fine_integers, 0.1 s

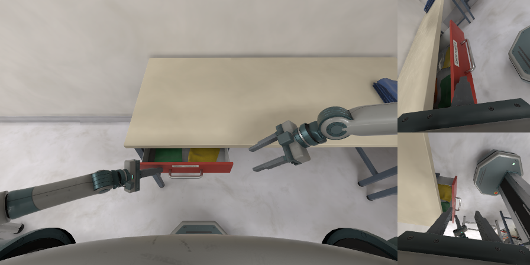R 393 -207 959, 0 57 -82, -100 0 0, 69. L 436 192 743, 43 -64 -63, -82 0 -57, 0. Base. Head 0 55. Camera 125 0 1510, 57 0 -82, 0 -100 0
39254,-20686,95923,-18759,18674,5910,6864,43619,19175,74336,17261,-21743,13179,0,0,0,0,6,9594

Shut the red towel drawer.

39276,-20679,95931,-18755,18668,5917,6864,46991,19182,74541,17302,-21762,13300,33,1,-3,1,3,9592
